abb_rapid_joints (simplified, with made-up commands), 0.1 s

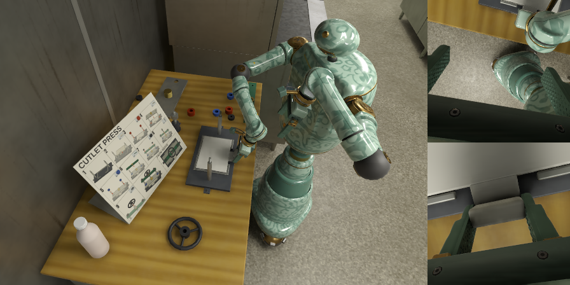R joints 85 -4 -109 87 -144 98 94, 421 49 980, 30 -15 -94, -44 -90 0, 53. L joints 118 58 -71 128 -111 123 8, 337 208 1338, 31 -14 -94, -43 -90 0, 110. Torso joints 444. Base. Camera 794 820 2051, -21 -62 -76, -96 28 3
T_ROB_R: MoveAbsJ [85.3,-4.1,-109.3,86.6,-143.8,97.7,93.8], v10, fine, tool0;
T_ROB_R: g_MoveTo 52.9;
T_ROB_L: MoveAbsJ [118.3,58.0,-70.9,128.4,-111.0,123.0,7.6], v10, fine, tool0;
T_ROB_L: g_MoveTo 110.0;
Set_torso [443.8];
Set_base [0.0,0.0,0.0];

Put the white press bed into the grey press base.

T_ROB_R: MoveAbsJ [85.1,-4.1,-109.3,86.3,-143.8,97.5,93.7], v20, fine, tool0;
T_ROB_R: g_MoveTo 68.9;
